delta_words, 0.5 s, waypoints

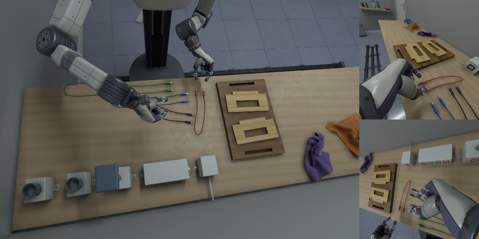R 33 691 264, 70 49 52, 11 64 -76, 17, tips 15 22 125, 16 65 126, 6 43 74, -10 40 66, -22 39 60. L 207 802 457, -4 73 -68, -100 0 6, 18, tips 15 -22 125, 16 -68 126, 6 -43 74, -10 -40 66, -22 -39 60. Base. Camera 907, 12 95 29, 99 -13 0

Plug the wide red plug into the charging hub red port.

R down 27 tipaway 0 close 15t500514498i500489498m500500499r500500498l500500499 L left 2 down 22 away 9 close 10t500495500i500502500m500500501r500500499l500500500 B500500500
